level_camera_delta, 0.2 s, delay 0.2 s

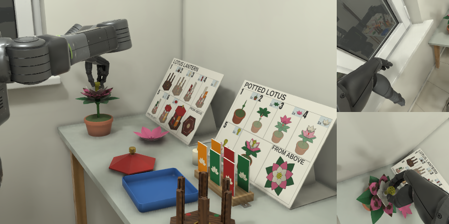R -289 376 1603, 1 100 0, 57 0 82, 20, tips 16 30 124, 24 65 125, 6 65 125, -10 40 62, -21 39 56. L -796 235 1377, 0 100 0, 0 0 -100, 96, tips 15 12 123, 21 -106 124, 4 -106 125, -13 -107 122, -28 -104 102. Camera 591, 0 30 95, 100 0 0

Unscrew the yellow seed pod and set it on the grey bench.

R502500500500421501485t500516495i498490497m500492497r500500496l500500497 L501500501500500500500
